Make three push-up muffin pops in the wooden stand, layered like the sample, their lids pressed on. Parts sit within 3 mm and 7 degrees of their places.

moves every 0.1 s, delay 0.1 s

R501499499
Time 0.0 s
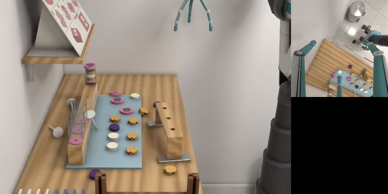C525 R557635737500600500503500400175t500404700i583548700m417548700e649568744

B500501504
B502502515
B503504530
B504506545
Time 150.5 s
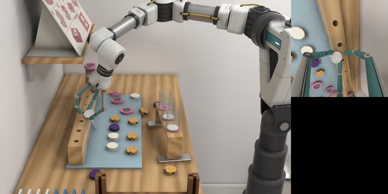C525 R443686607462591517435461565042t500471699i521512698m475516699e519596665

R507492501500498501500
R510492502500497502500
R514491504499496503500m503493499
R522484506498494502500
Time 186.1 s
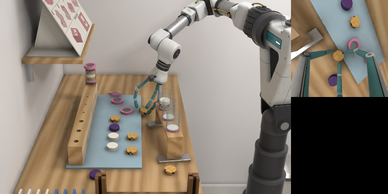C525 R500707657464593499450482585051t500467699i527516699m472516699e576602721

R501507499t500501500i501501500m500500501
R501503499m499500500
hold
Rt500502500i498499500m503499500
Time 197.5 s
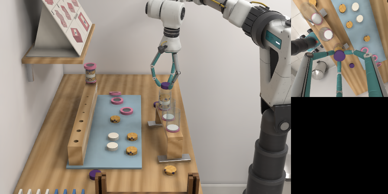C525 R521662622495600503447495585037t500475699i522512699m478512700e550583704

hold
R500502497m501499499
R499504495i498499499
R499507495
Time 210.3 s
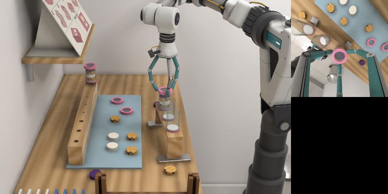C525 R520668621500600500479500598053t500467699i529517699m471517699e549585704

Rt500499500i501500500m499500500
Rt500499500i501501500m499501500
Rt500498500i502501500m498501500
Rt500498500i502501500m498501500
Rt500497500i503501500m497501500
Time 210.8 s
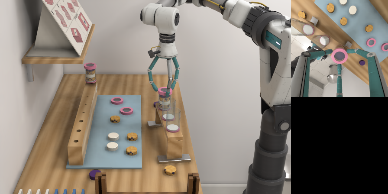C525 R520668621500600500479500598058t500465699i530518699m469518700e549585704

Rt500497500i502501500m498501500
hold
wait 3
R501492498t500501500i499500500m501500500
R500483498t500505499i494497499m507496499
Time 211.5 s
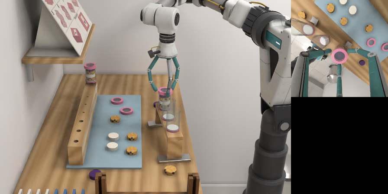C525 R520668621500600500479500598063t500462699i533519699m467519700e549585704

R493469493t500502500i499499500m502499500e500487497
R484462488t500502500i498498500m503498500
R469474478t500506499i493496499m507496498
R456496470t500501500i500500501m499500500
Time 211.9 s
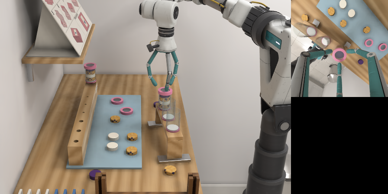C525 R518660620500600500479500598056t500465699i530517699m471517699e548582702

R451521467
R452538468m495503501e466509465
R458549472
R464556476
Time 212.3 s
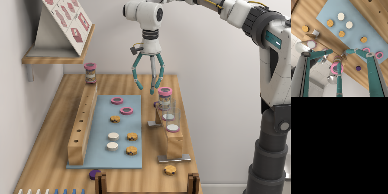C525 R505661611501600500479500598055t500466699i529517700m471516699e537581691

R471562480
R476565483
R483565488e484531481
R489562491e488528484
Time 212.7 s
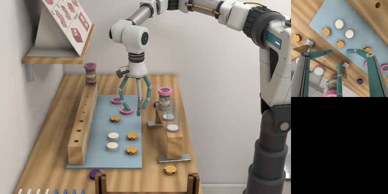C525 R491683603501600500479500598056t500466699i530517700m470517699e527589680

R494550495
R498535497
R500518499
hold
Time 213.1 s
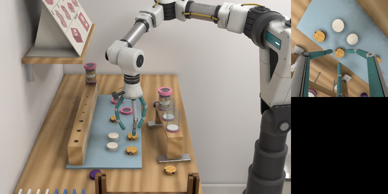C525 R488701601501600500479500598056t500466699i530517700m470517699e524597675

hold
hold
hold
R502503499t500501500i498499499m501499500
R502507499t500502500i496498499m503499500
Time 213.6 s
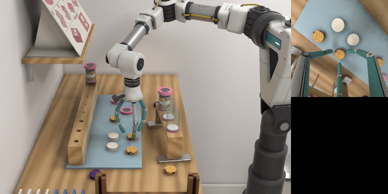C525 R488704601500600500479500598056t500466699i530517700m470517699e523598675

R502511499i498499500m501499500
R501511499t500502500i497499500m502499500
R501507499t500500501i501501500
R501503499m501500500
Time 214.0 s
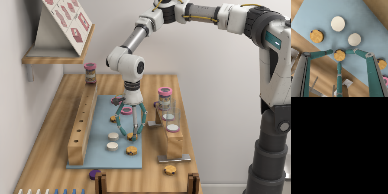C525 R488708601500600500479500598050t500468699i526516699m472516699e523600675

hold
Rt500504499i498498500m502499500
Rt500506499i494496500m504498500
Ri496498500
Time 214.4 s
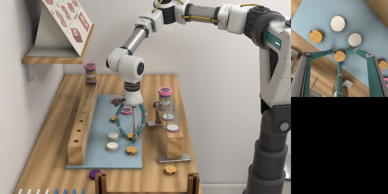C525 R488708601500600500479500598048t500470699i527515699m473516699e523600674

Rt500504500i496498500m504498500
Rt500504500i496498500m504498500
Rm503498500
Rt500501500i498499500
hold
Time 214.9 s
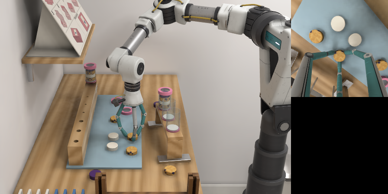C525 R488708601500600500479500598038t500475699i522513699m478513699e523600674

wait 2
R502492499
R502484499
R505468499
R509454500
R516443500
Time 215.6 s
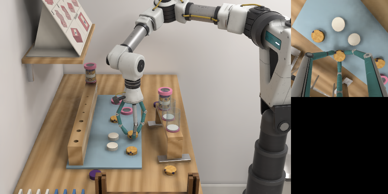C525 R489704600500600500479500598038t500475699i522513700m478513699e524598675

R523437499i499499499e512470515
R529437499e513469514
R533437499e515468515
R538440499
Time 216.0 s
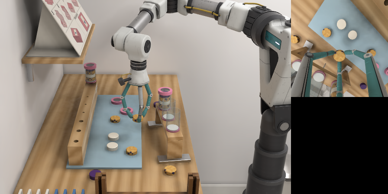C525 R495684601499600500479500598038t500475699i522513699m478513699e527588680

R542442499
R546446499
R549452499
R549471499
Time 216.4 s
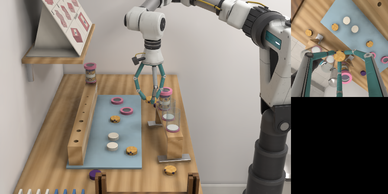C525 R508665601499600499479500598038t500475699i522513699m478513699e533579685

R546490499
R533507499e504501505
R518514499
R507512499
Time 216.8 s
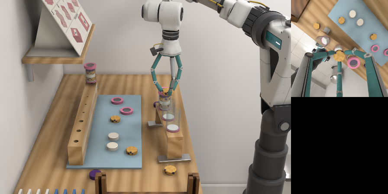C525 R523659601499600500479500598038t500475699i522513699m478513699e535576687

hold
hold
hold
Rm501500499
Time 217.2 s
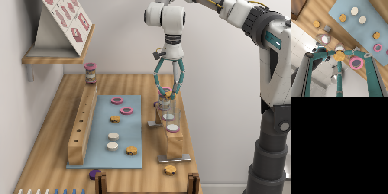C525 R524662601500600500479500598038t500475699i522513699m478513699e535577687

hold
R500501498
R498503497
R497506497i499499500m501499500
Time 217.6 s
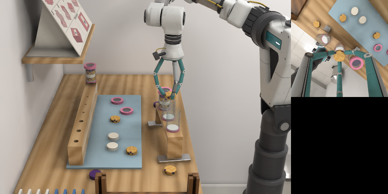C525 R524662600500600500479500598038t500475699i522513699m478513699e535577687

R498508498
R499507498
R501504499t500501500i499500500m500500499
Rt500499500i501501500m499501500
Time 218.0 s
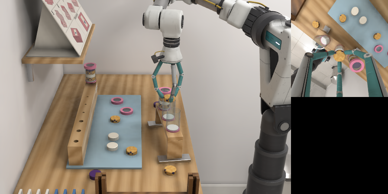C525 R523665600500600500479500598038t500475699i522513699m478513699e534578686

Rt500498500i502501500m498501500
Rt500497500i503501500m498501500
Rt500495500i503502500m497502500
Ri503502500
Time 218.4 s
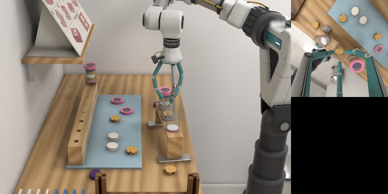C525 R523665600500600500479500598043t500472699i524514699m476514699e534578686

Rm498501501
hold
hold
R501492499t500496500i503502500m497501500
R498485499
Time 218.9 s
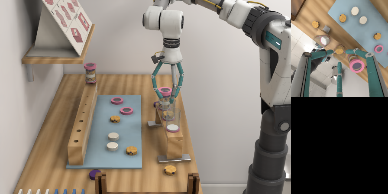C525 R523665600500600500479500598049t500469699i527516699m473516700e534578686

R484481499500499501500
R468486499500498501500m499501500
R453503499500498501500e495505496
R446522499500498501500e491511493
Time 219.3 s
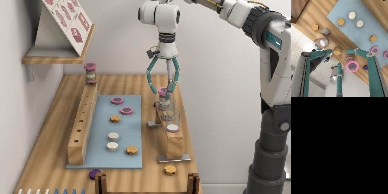C525 R516661600499600500478500598056t500465699i530517699m470517700e534577686

R444537500499498502500
R445544500499497502500
R447547500499497503500
R449549500499497503500
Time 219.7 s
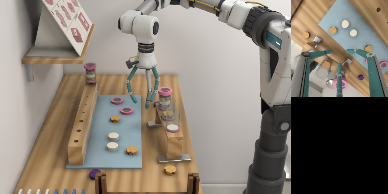C525 R497672600499600499476501597056t500465699i530517699m470517700e530582683

R450551499499497503500
R452551499499497503500e486527482
R455551500
R460548500499498503500
